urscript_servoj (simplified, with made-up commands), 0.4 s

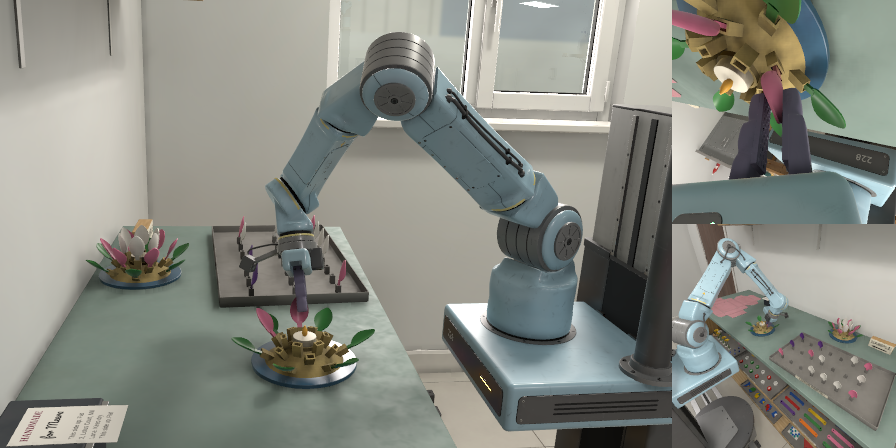R joints -25 47 -53 120 41 83 95, 468 -9 71, -8 46 -89, -16 -88 -44, 12. Torso joints 473. Base. Camera 581 1033 508, -15 -95 -27, -99 14 4
servoj([-0.4407, 0.8226, -0.9191, 2.0978, 0.7154, 1.4549, 1.6510])
rq_move(214)
set_torso([0.473])
set_base([0.000, 0.000, 0.0000])

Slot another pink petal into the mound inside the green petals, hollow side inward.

servoj([-0.4325, 0.8212, -0.9191, 2.0950, 0.7083, 1.4576, 1.6478])
rq_move(188)
set_base([0.000, 0.000, 0.0001])
